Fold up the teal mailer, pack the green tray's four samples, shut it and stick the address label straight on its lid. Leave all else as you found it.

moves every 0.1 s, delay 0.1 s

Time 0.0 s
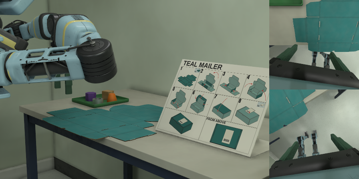C511 R436569603500600500546500411110e471537537 L422573701499600500545500411110e361529746

hold
B495498501
B484492503
B470484506
B459479508
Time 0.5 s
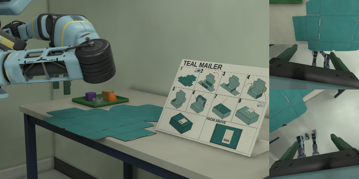C511 R434569601500600500546500411110e470537535 L419573699499600499546500411110e359529744

B457478508
B462481507
B475487504
B490495502
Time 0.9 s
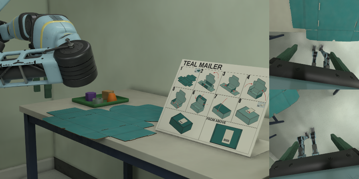C511 R421569585500600501548501412110e460537522 L405572683499600500548500412110e344529728

hold
hold
hold
hold
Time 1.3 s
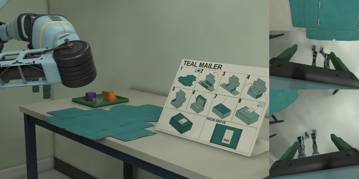C511 R422569586500600500548500412110e459537521 L405573684499600500548500412110e342529726

hold
hold
R503501503500500500460 L501502502500500500460
R517508513502499497460e499495499 L507507511500499499460
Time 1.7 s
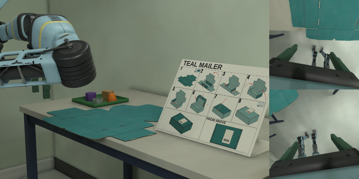C511 R422569585500600500548500412110e459537521 L405573683499600500548500412110e342529726

R532515525503498495460e501500502 L513514520501498499460
R540518531504497494460e502508507 L516518525501497499460
R542519532504497493460e503513510 L517519526501497499460
R542518532505498493460e502510511 L517516526501497498460
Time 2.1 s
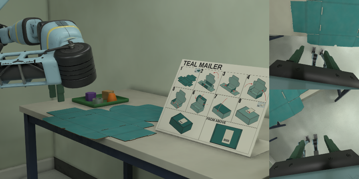C511 R435575596507600505551501414059e459538522 L410579692500600501551500414060e342532727

R540519531505498493460 L515517525501498498460
R541519532505497493463 L516517525501498499462
R542519532505497493500 L516518525501497499500
R541518532505497493500 L516518525501497498500
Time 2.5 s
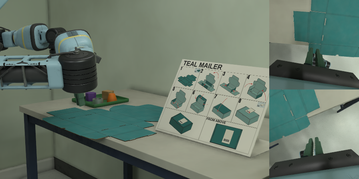C511 R452583610516598512554502416001e460542527 L417586703502600502554500416003e343536727

R540518532505497493500 L516517525501498498500
R541519532505497493500 L516517526501498498500
R542519532505497493500 L517517526501497499500
R541519532505498493500 L517517525501497499500
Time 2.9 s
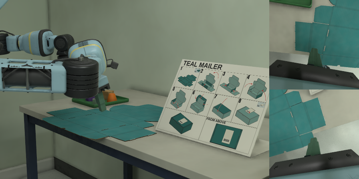C511 R470591623524595519558502418000e460548534 L424594714504600503557500418000e346540726

R541518532505498493500 L516517525502497498500e511503496
R541518532504497493500 L516517525502497498500
R541518532505497493500 L516517525501497498500
R541519532505497493500 L516518525501498498500
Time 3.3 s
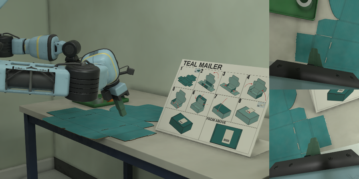C511 R488598637532591526561501421000e460552544 L431601724506600505561500420000e351542724

R541519532505498492500 L516517526501498498500
R541518533505498492500e492508534 L516517525501497499500
R538517530505497493500e491507535 L515516523501497499500
R524510519 L510510515
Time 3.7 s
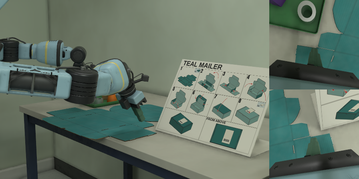C511 R505607651540586533563500423000e457557557 L438609735507600506564500423000e357546721

R508503506
R501499500
hold
hold
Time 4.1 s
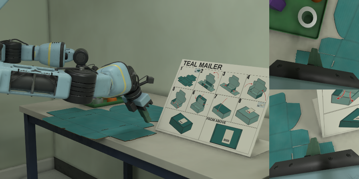C511 R509608653541584535564500423000e455558563 L440610737508600506564500423000e360548719

hold
R500500501 L500500500
R500500501 L501500500
hold
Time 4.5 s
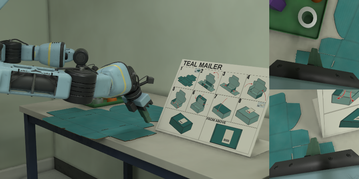C511 R509608654542584535564500423000e455558563 L440610738508599506564500423000e360548719

R501501501
hold
hold
R500510503502500498500 L501513501
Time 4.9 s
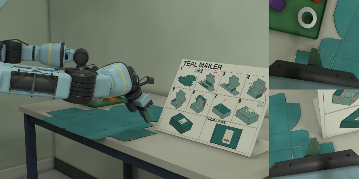C511 R509608654542584535564500423000e455558564 L440610738508599506564500423000e361548719

R501519506503500496500 L501525502
R501520505502500497500 L501524501
R500511501 L500513499
R496505497499500502500 L495505495499500502500
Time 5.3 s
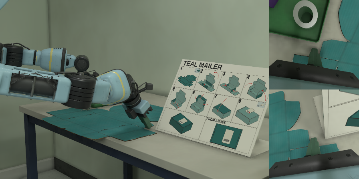C511 R510615656545581537564500423000e454562564 L441618738508600506564500423000e362552718

R493504493496500505500 L490506491497500505500
R491504487494500507500 L488506484495500506500
R490504480492500509500 L486506477495500506500e497499503
R489505474490500512500 L486506471496500505500
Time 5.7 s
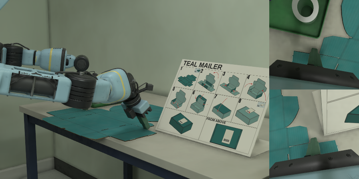C511 R507615653539586533564500424000e454562564 L438618735503600502565500424000e361552718

R490505472488499514500 L487506470
R490504472488499513500 L487506470
R491504473490500511500 L488506473499499500500
R492504476493500508500 L489506476
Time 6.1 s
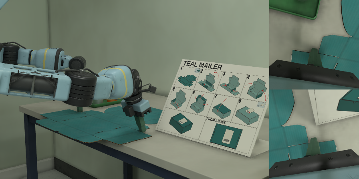C511 R503616642523595521565501424000e455560562 L433618724501600501565500424000e357551721

R494504482495500504500e503497490 L491506480
R497503488497500502500 L495506488
hold
R499503497
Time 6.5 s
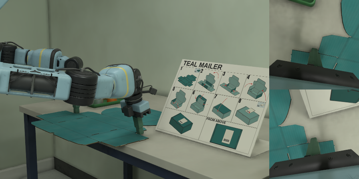C511 R501616637518597516565500424000e456559559 L430618718502600501565500424000e354551722

hold
L499506497499500501540
R497491500501500499500 L502495496499508501540
R491473501502500497500 L507477495499521501540
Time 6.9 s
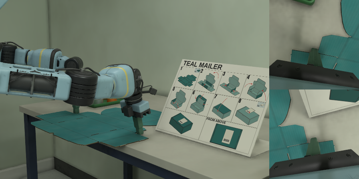C511 R501616636518597515565500424000e456559558 L430618718501600501564500424007e354551722

R478468500504500496500 L515471487499528500540e514485494
R462481496504500496500 L520483474500528500540
R452495492503500496500e504501470 L523496463500527501540
R444498490503500496500e503501474 L527499455500528501540
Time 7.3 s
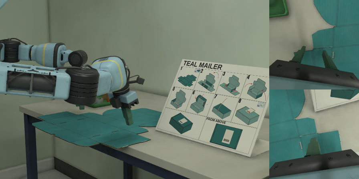C511 R489606635524595520565500424000e459556550 L437610709500600500530500405065e359547720

R439497490504500496500e502501479 L528499452500530500538
R437497489504500497500 L529499450501531499500
R437497489503500496500 L527502453501529499500
R437498490503500496500 L520512465500521500500
